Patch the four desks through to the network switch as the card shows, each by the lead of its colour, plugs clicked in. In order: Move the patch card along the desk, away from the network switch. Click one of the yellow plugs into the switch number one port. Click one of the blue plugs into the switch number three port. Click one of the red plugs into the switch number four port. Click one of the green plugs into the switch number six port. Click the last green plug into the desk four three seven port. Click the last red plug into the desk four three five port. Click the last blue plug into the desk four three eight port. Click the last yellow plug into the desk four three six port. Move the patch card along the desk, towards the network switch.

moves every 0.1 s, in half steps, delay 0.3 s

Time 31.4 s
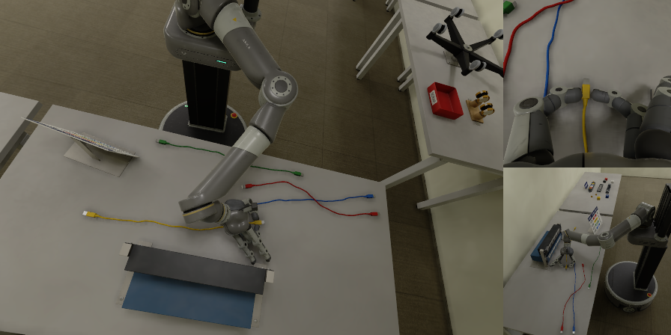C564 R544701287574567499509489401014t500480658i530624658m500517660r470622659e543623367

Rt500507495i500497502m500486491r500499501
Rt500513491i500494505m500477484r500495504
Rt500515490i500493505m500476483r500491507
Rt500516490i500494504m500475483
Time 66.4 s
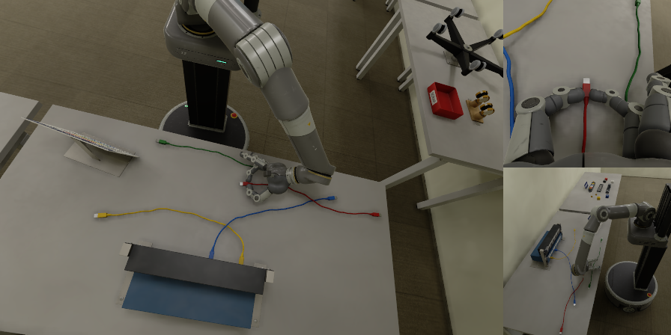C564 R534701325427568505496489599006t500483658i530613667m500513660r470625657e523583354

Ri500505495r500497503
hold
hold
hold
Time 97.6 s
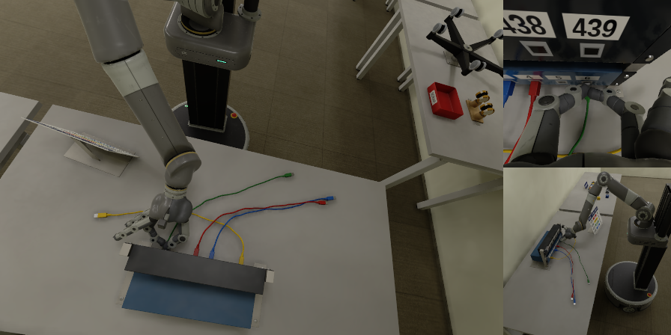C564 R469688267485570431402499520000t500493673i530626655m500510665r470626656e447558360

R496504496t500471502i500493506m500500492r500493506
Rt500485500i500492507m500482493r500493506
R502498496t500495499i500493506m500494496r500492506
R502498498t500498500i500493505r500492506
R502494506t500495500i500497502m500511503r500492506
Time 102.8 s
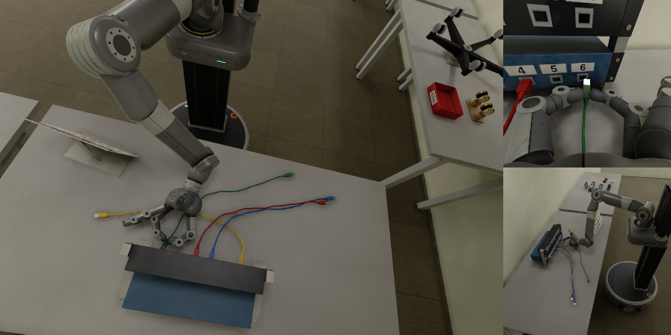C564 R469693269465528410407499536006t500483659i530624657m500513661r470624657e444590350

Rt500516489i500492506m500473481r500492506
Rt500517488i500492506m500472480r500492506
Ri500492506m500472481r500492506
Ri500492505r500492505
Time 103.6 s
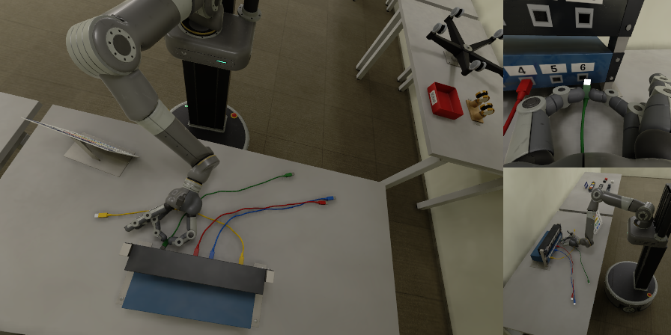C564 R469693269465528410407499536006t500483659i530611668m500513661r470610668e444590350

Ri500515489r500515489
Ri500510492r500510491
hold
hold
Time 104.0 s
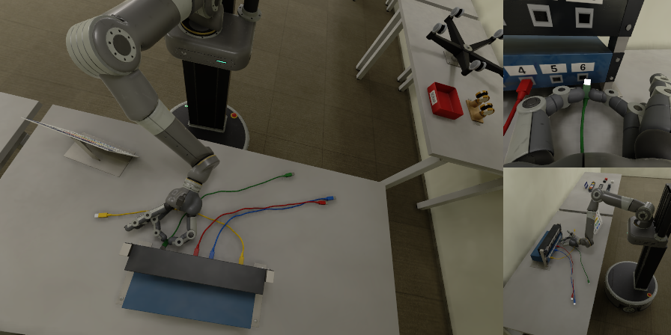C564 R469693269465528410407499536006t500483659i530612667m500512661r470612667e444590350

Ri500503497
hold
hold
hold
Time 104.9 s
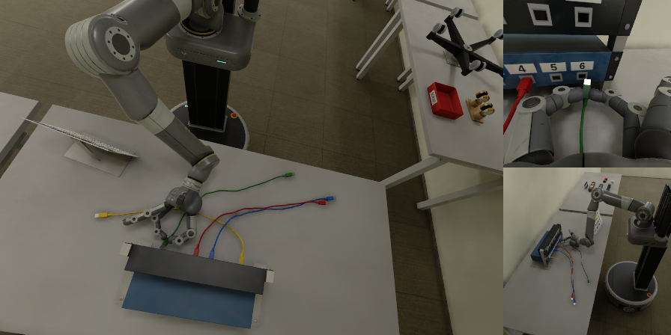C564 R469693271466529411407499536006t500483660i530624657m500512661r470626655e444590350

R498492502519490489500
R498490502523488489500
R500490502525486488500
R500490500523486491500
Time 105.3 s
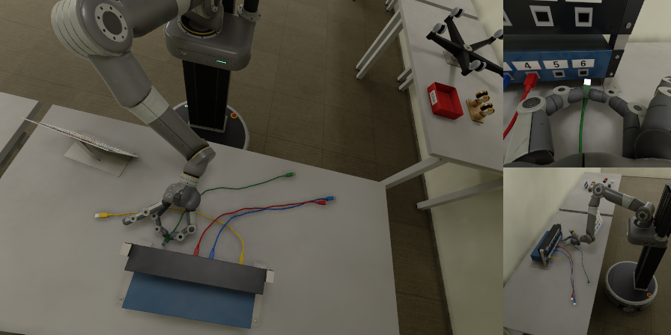C564 R470692273473540412405501530006t500483660i530624657m500512661r470626655e442581353

R498490494523486491500
R498492492524486493500
R498492494524488493500
R498492496522490493500
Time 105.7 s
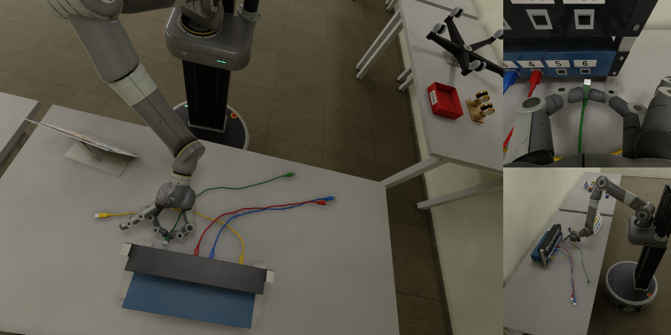C564 R470691273485556419402504521006t500483660i530625657m500512661r470626655e440568358

R498492496516490495500
R500494496512492495500
R500496498510496497500
hold
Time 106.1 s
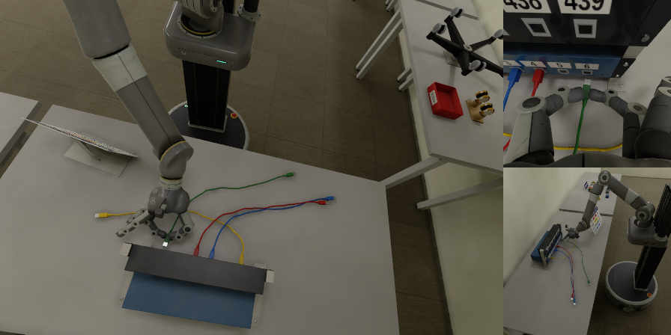C564 R470689272495569428401506513005t500483660i530625657m500512661r470626655e441558363

hold
hold
R500502498500498496500
R498500494498496492500
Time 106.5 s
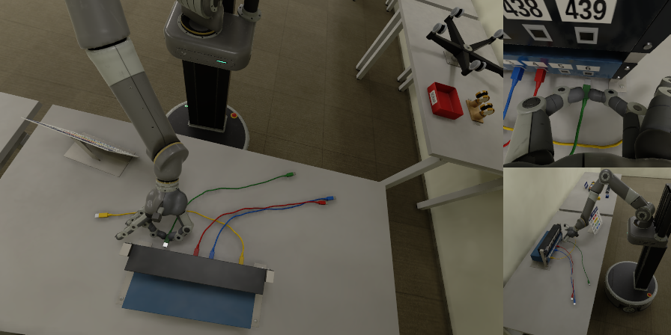C564 R470688272498573431401507510005t500483660i530625657m500512661r470626655e443555364

R494500494497494490500
R496498492497494490500
R498500492
R499500490
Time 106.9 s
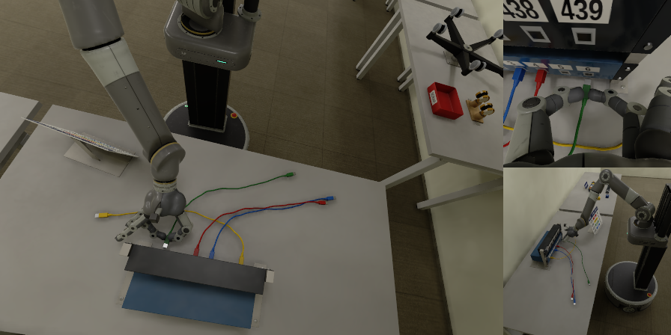C564 R469689271502572431401510508005t500483660i530625657m500511661r470626655e440556365

R497500488
R497500488
R497498490
R495498488
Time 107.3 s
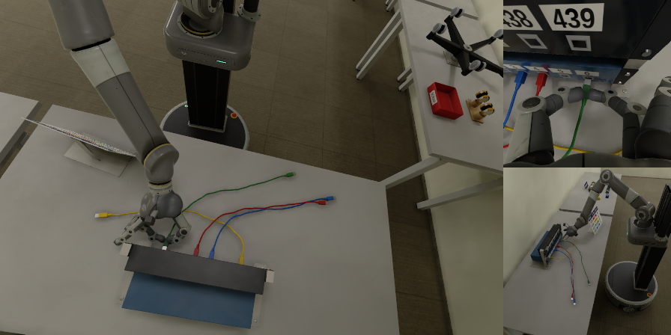C564 R469689269506571430401514506005t500483660i530625657m500511660r470626655e435559366

hold
R497498490
hold
hold
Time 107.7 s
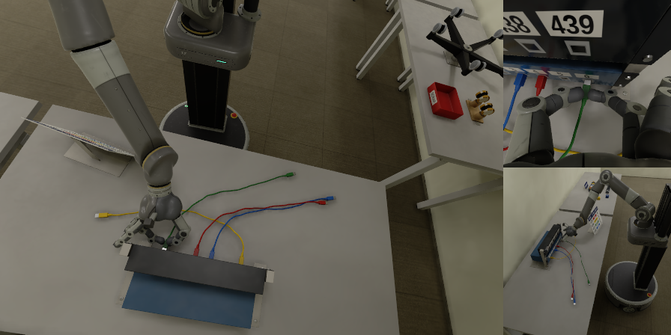C564 R469689268506572431401514506005t500483661i530625657m500511660r470626655e435559366

R498500498
R500498508
R501500516
R503498522
R503498514
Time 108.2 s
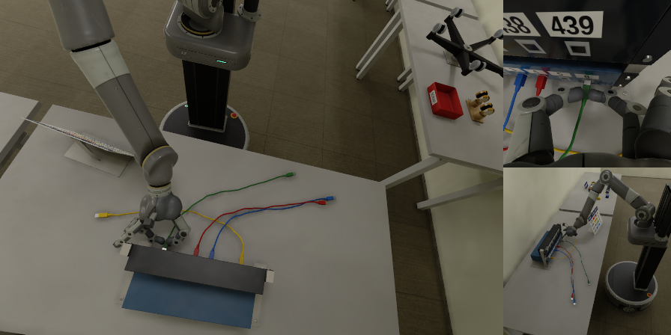C564 R469689268506572431401514506005t500483661i530625657m500511660r470626655e435559366

R500500504i500503497
hold
hold
hold
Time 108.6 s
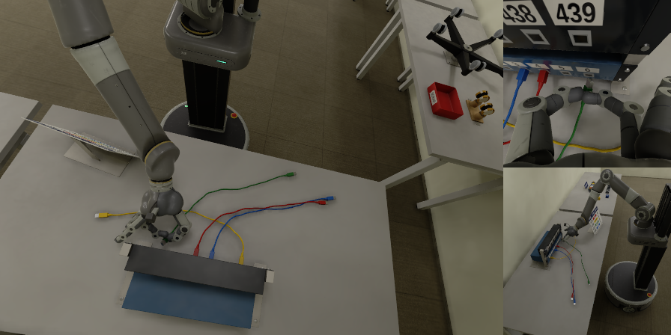C564 R469688271506571430401514506000t500483661i530625657m500502652r470626655e434558367

hold
R503504512
R503510522500502504500
R503520520499508510500
R505528514497514518500
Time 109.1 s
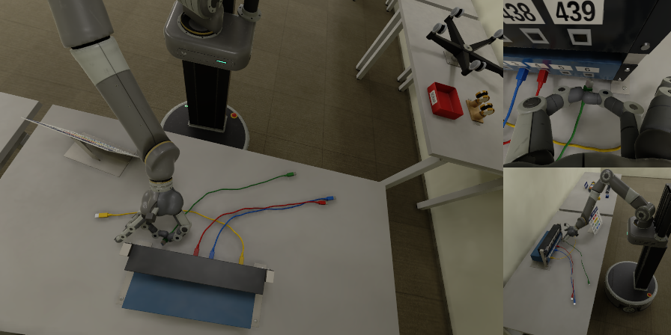C564 R469688271506571430401514506000t500483661i530625656m500502652r470626655e434558367

R505534514497516522500
R503532512497518522500
R501528510499516520500
R500522508501512516500
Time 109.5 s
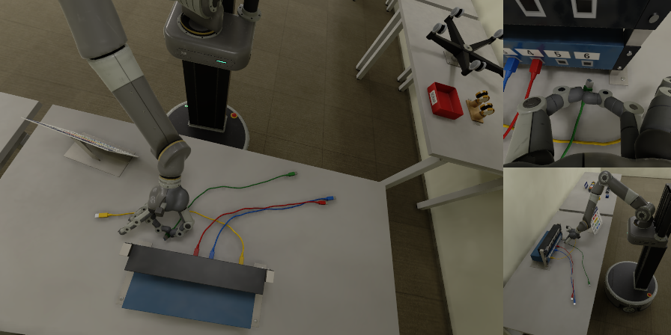C564 R470693275494570429401505513000t500483661i530625656m500502652r470626655e439559363

R500512504501506510500
R500504502
hold
hold
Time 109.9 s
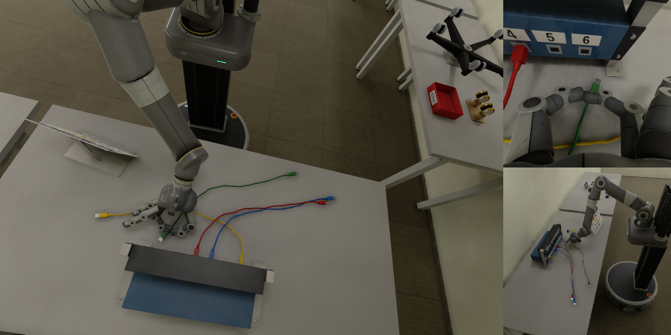C564 R470698277479568430403493522000t500484660i530625656m500502653r470626655e451563356

R500498500t500495499i500500499m500516507r500499502
Rt500492498m500519507
R500498502i500501499m500519507
R500498502i500502498
R500496500
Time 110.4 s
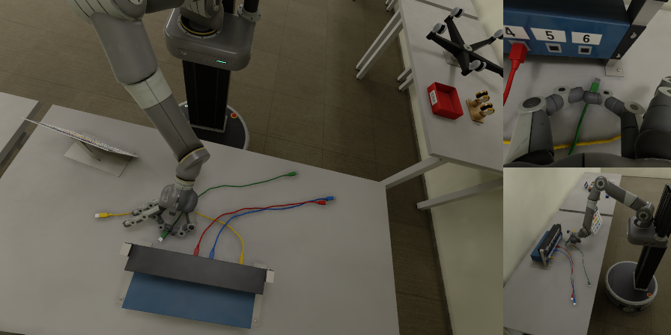C564 R470699277478568430403491522000t500484660i530625657m500503653r470626655e452563355

R500496500i500504496
R502490502
R502480506500502498500
R505468516498502496500
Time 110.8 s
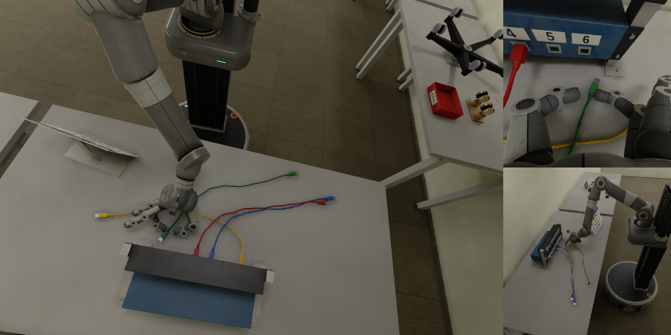C564 R470698277478568430403491523022t500476658i530621660m500521660r470625657e452563356

R508464528496504492500
R510468533496504492500
R510478529498504494500
R505490516498502496500
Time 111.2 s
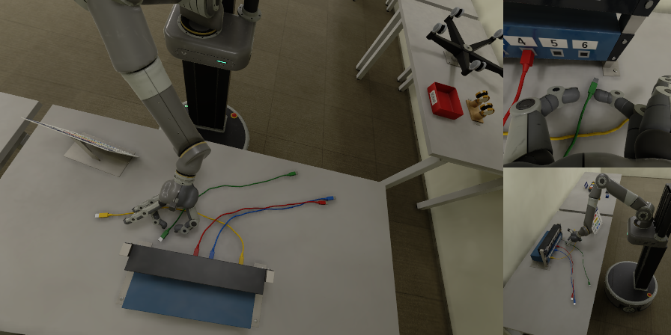C564 R470693280478568430403494524023t500476658i530622660m500522660r470625657e452559358

hold
R500500500
hold
R500500500500502500500
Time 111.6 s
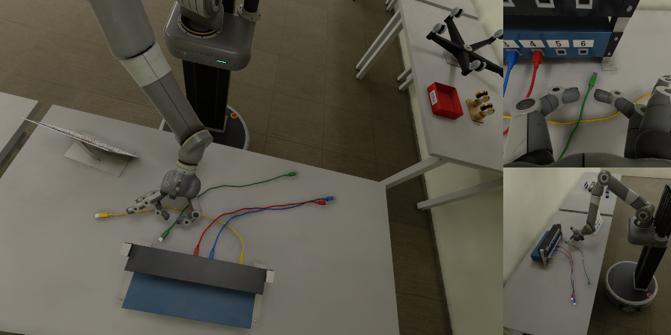C564 R472689285479567429404498526023t500476658i530622660m500522660r470625657e451554361

R496504494502508502500
R491510486502514504500
R489516483502520506500
R485518481502524506500
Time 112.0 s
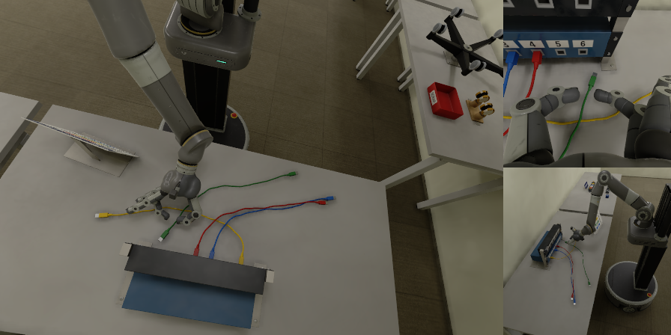C564 R472689285478567429404498528023t500476658i530622660m500522660r470625657e451554361

R485518479502526506500
R485522479502526508500
R487528481502520506500
R489532485504516504500e513538479
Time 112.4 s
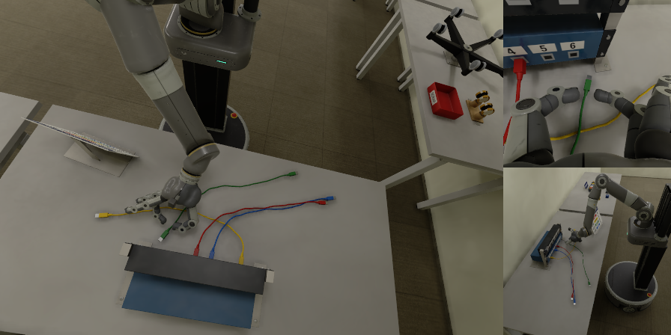C564 R469692282467567434408495540023t500476658i530622659m500522660r470625657e457558357

R491528490
R496524494
hold
R500502498
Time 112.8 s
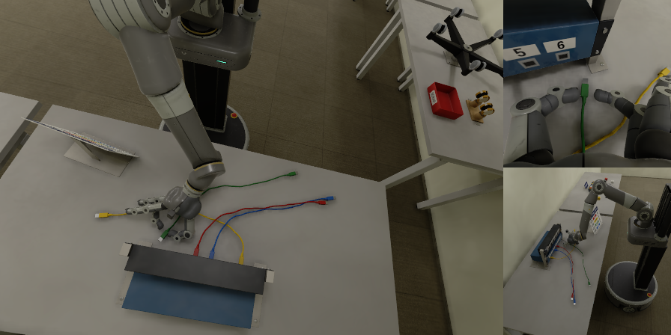C564 R466699277454567442417490555023t500476658i530622659m500522660r470625657e463565352

R500500500
R500500500500502500500
hold
R500500500
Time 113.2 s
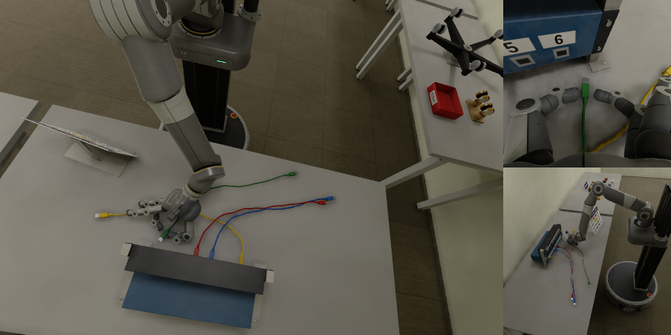C564 R465701277454567442417489555023t500476658i530622659m500522660r470625657e463568350

Rt500505500i500503497m500496500
Rt500506500m500495500
R500502500m500495500
Rt500504500m500495500
Rt500503500m500495500
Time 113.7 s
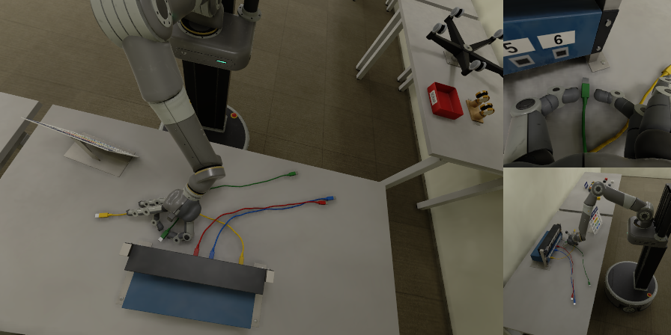C564 R465701277453567443417489555022t500476658i530622660m500521660r470625657e464568350

Rt500503500m500495500
Rt500501498i500503497m500496498r500499501
Rt500507495i500500499m500487492r500496504
Rt500513491i500497503m500478485r500493506
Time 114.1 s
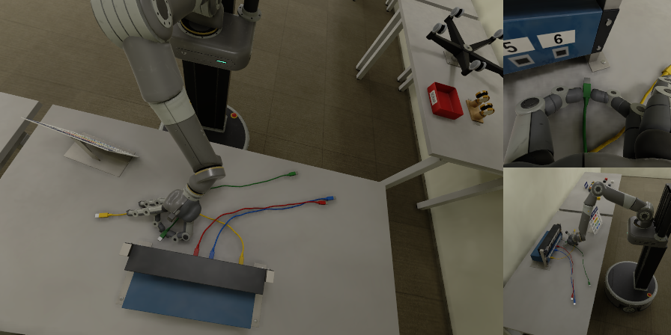C564 R465701277453567443417489555010t500482658i530621660m500515661r470625657e464569350

Rt500515491i500494505m500476484r500492507
Rt500516491i500494505m500475484r500492507
Ri500493505
Rt500517490i500494504r500490508
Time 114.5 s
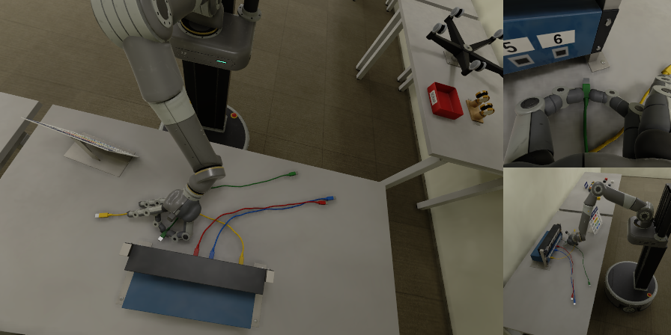C564 R465701277453567443417489555007t500483657i530617663m500513659r470623658e464568350

Ri500496503m500475483r500490508
Ri500495503r500490508
hold
Ri500498501r500489508
Ri500508494r500506495
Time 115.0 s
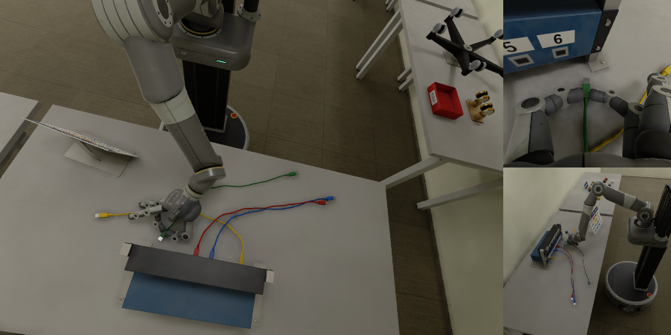C564 R465701277452567444418488555006t500483658i530610669m500513660r470620661e464568350

Ri500513490r500510491
Ri500514490r500510491
Ri500514489r500505495
Rr500499500
Ri500505495r500497503
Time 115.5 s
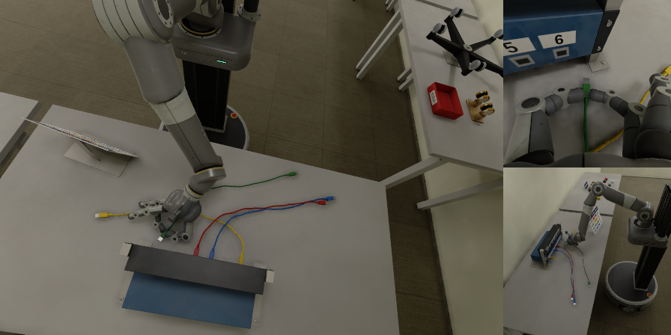C564 R465701277452567443418488555006t500483658i530614665m500513660r470625656e464568350

Ri500502498r500495505
hold
hold
hold
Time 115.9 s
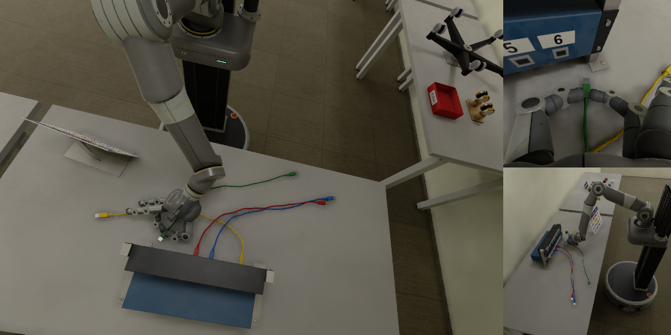C564 R465701277453567443417489555006t500483658i530625657m500513660r470626655e464568350

R500484500498498500500i500504496r500501499
R502468502498494500500r500499501
R504464506498486498500r500500499
R507470510500480496500r500501499
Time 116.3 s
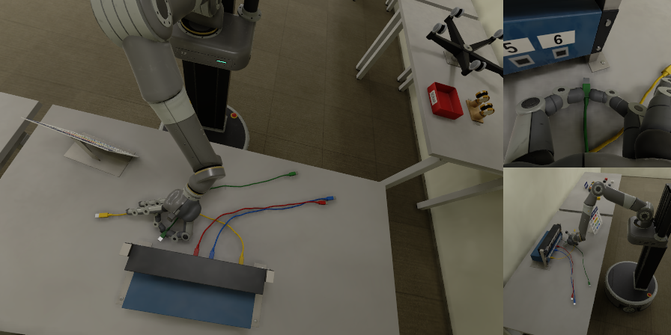C564 R465701277453567443417489555006t500483658i530624658m500513660r470624658e464568350

R506466502498474494500r500502498
R508460496498470492500
R510458491498470492500
R511460489498472492500e454470535
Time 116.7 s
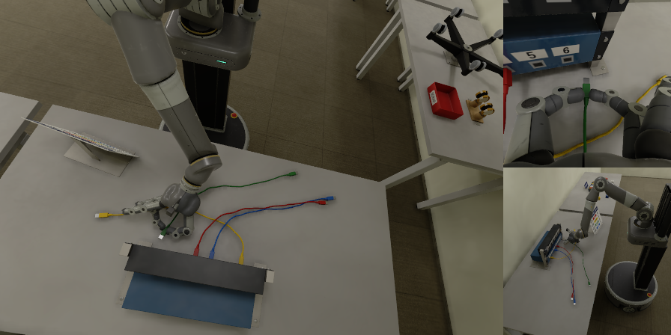C564 R467694278462567437411491545006t500483658i530625657m500513660r470621660e461561354

R511486489500478492500
R509514487500484492500
R505524482
R499518480500496498500
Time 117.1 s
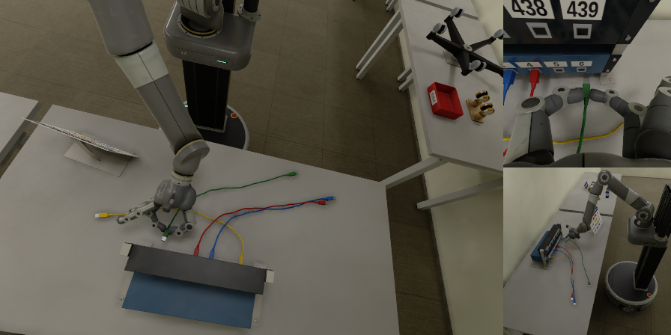C564 R469686276478568430404496527006t500483658i530625657m500513660r470622660e452553361

R497508486
R498502496500500500500
hold
hold
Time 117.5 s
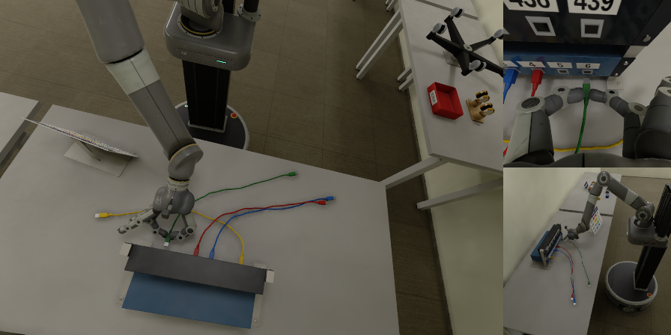C564 R470689272486568428402500519006t500483658i530625657m500513660r470622660e447557360

R500500496
R498498492
R495498490
R498498492
R500500492
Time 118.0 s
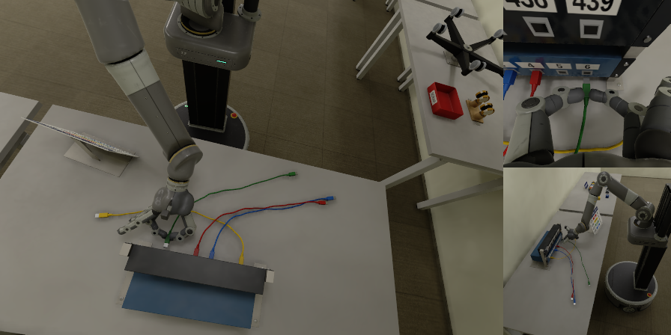C564 R470689272486568428402500520006t500483658i530625657m500513660r470622660e447558360

R500500492
R498500492
R498500492
R497500490
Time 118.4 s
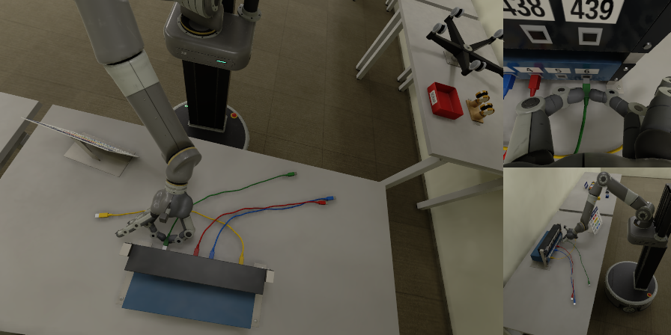C564 R470689270485568428402500520006t500483658i530625657m500513660r470622660e448558360

R497498490
R497498490
hold
hold
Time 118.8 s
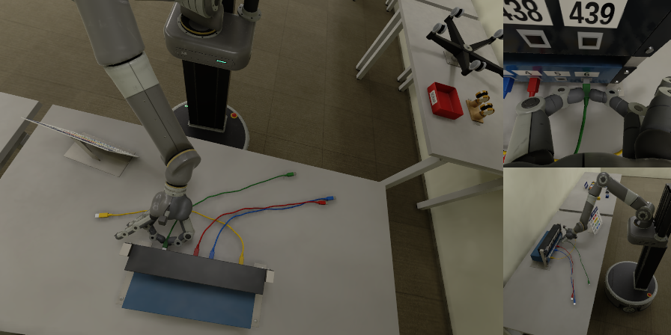C564 R469689268486568429402500520006t500483658i530625657m500513660r470622659e448558360

R500500500t500513493i500502498m500480488r500502498
R500500502t500504498i500501499m500493497r500501499
Rt500499500i500501500m500501500r500501500
R500500504t500498500m500502500r500501499
R503500512t500496500m500504500
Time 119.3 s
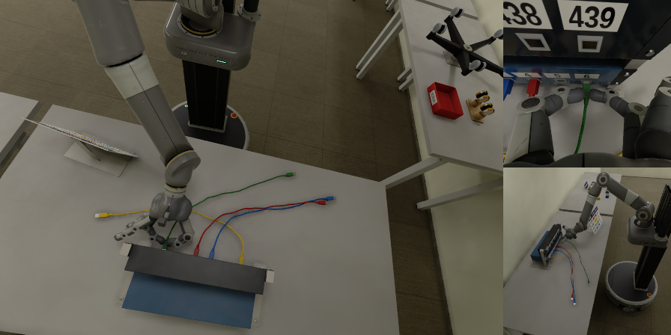C564 R469689267485568428402500520006t500483658i530625657m500513660r470622660e448558359

R503502518
R503504518500502500500i500499501r500500501
R503508516t500499500i500500501r500501499
R503510512t500501500r500502498
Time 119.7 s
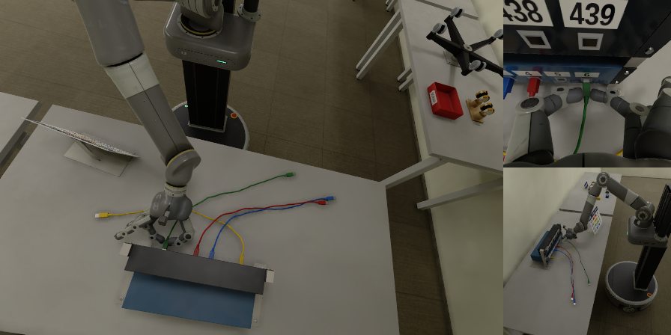C564 R469689268485568428402500520009t500482658i530625657m500514660r470622660e448558360

R500510506
R500506502r500504496
hold
Rr500505496
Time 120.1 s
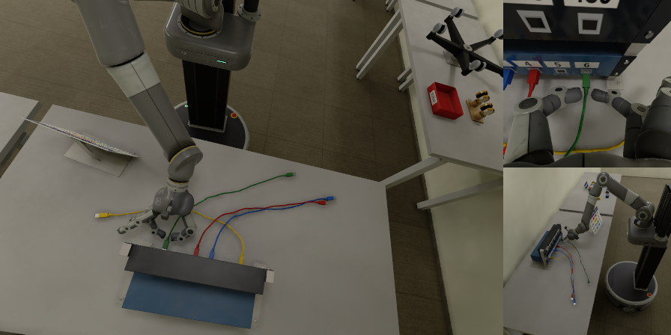C564 R470691272485568429402500520014t500480658i530625656m500517661r470621660e447558360

hold
Rt500504500m500495500r500503497
Rt500505500m500494500
Rt500505500
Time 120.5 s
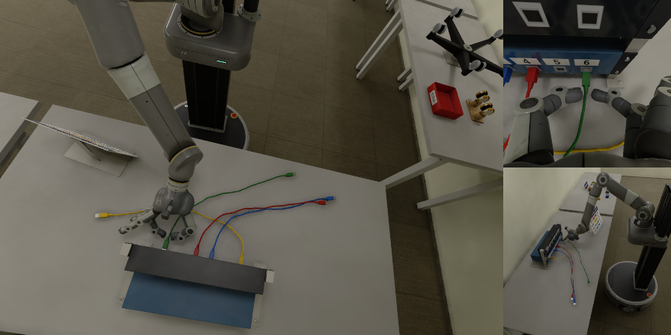C564 R470692272485568429402500520013t500480658i530624658m500517661r470622660e447559359

Rt500505499m500494499
Rm500494499
Rt500504499m500499499
Rt500500499m500499499
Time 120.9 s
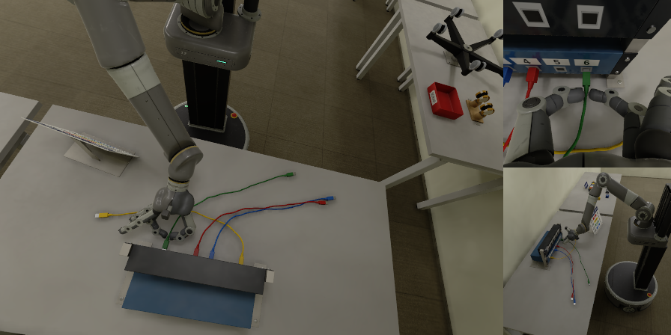C564 R470692272485568429402500520005t500484658i530624658m500512661r470624657e447559359

Rt500503498i500499500m500494497r500498502
Ri500498501r500496504
R500500496i500498501m500493497r500495505
R500500492i500501499r500496503
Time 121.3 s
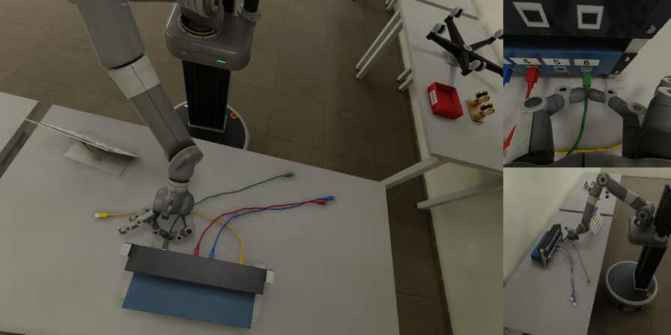C564 R470692272485568429402500520002t500486659i530624658m500511661r470624657e447559359

R497500488t500504497i500502498m500493496r500498501
R497500486m500492496r500499501
R497498484t500505497i500502498m500491495r500496503
R495498482m500490495r500494504
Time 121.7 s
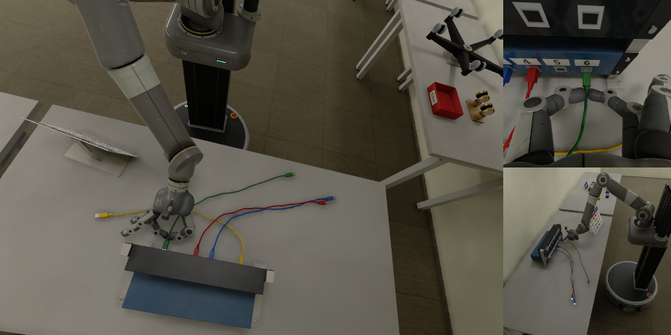C564 R470692272485568429402500520001t500486658i530617664m500510661r470620661e447559359

R495500482t500506497i500503497m500489494r500497502
R493500480i500504497m500488494r500497502
R493500478
R493498476t500507497i500503497m500487493r500496503
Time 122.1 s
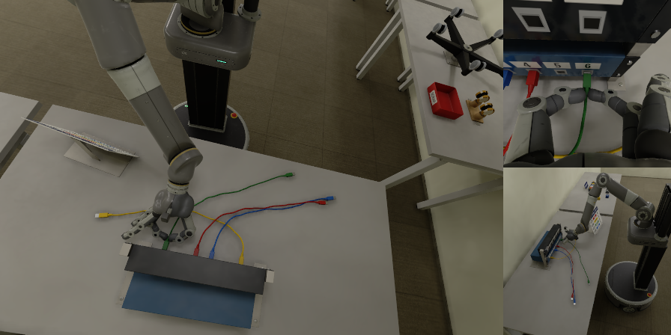C564 R470692271485569429402500520002t500486657i530614666m500511661r470616664e448560359

hold
Rt500508497m500485492r500497502
hold
Rt500509497i500504497m500483492r500497502
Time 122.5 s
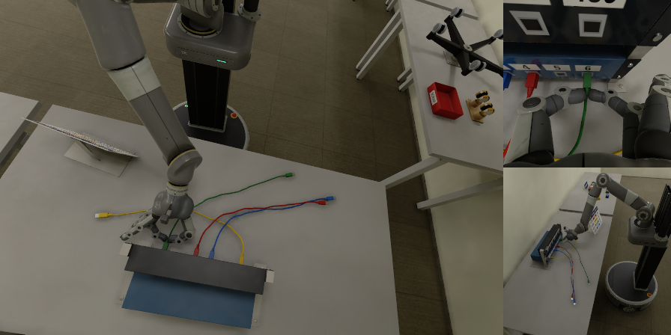C564 R470692270485569429402500520002t500486656i530616664m500511660r470613666e448560359

hold
Rt500509496i500504497m500482490r500497502
hold
R495500488t500510495i500502499m500480489r500497501
